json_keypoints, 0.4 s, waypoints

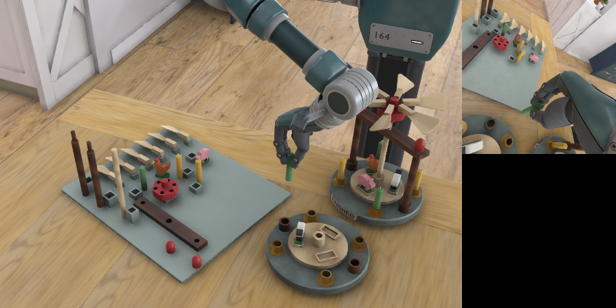R 454 -108 152, 2 -1 -100, -44 -90 0, 4, tips 16 37 125, 24 56 126, 7 56 126, -10 43 56, -22 41 51. Base. Camera 1322 144 869, -72 -32 -62, -40 92 0
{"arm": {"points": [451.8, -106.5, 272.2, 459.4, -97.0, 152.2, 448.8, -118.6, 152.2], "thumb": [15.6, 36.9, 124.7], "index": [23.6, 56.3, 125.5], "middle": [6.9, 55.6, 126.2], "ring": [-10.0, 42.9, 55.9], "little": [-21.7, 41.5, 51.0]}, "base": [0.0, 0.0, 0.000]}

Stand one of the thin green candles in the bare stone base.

{"arm": {"points": [464.0, -51.0, 227.5, 470.8, -42.9, 107.5, 462.7, -61.2, 107.5], "thumb": [15.7, 49.9, 120.5], "index": [22.7, 50.6, 123.4], "middle": [6.2, 47.6, 122.2], "ring": [-10.3, 42.5, 56.0], "little": [-21.1, 40.7, 51.3]}, "base": [-0.1, -0.1, 0.000]}
